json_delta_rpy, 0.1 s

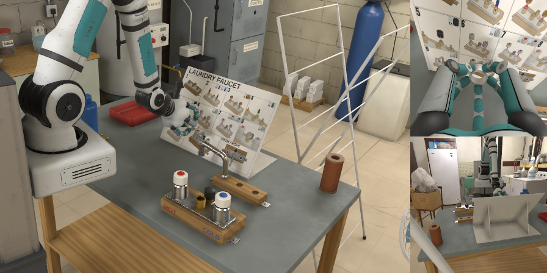R 570 134 989, 77 20 -61, -21 -82 -54, 34, tips 0 -25 147, 24 -8 147, 14 20 147, -15 20 147, -24 -8 147. Base. Camera -242 -914 1609, 58 68 -45, 78 -62 6

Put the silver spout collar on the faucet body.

{"arm": {"position": {"x": 0.9, "y": -19.8, "z": 10.4}, "rotation": {"roll": -1.7, "pitch": 2.2, "yaw": -1.3}, "grip": 0.12}}
